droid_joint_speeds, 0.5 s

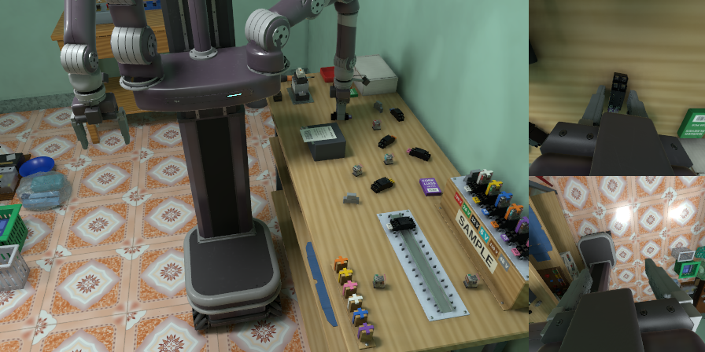R joints 20 -3 26 125 0 32 -20, 303 -278 325, 0 0 -100, 0 -100 0, 94. L joints 122 72 4 101 3 3 134, -129 497 26, 1 0 -100, -98 20 -1, 40. Torso joints 844. Base. Camera 1293 -14 985, -75 11 -65, 17 99 -3

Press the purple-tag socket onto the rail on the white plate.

[0.00, 0.00, 0.00, 0.00, 0.00, 0.00, 0.00, 0.00, -0.01, 0.02, 0.00, -0.03, -0.27, 0.01, 0.28, 1.00, 0.000, 0.000, 0.000, 0.000]
